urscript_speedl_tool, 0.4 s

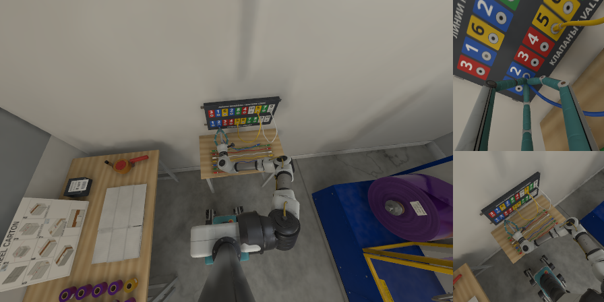R -50 967 654, -13 9 99, 1 100 -9, 2, tips 0 -10 200, 6 0 196, -7 -1 196. Base. Camera 1136, 0 90 45, 100 0 0

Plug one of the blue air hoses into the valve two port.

speedl(in_tool([0.000, -0.010, -0.066, 0.00, 0.00, 0.00]), a=5)
rq_move(213)
set_thumb([0.000, -0.023, -0.001])
set_index([0.074, 0.045, 0.030])
set_middle([-0.071, 0.047, 0.032])
set_base([0.000, 0.000, 0.000])
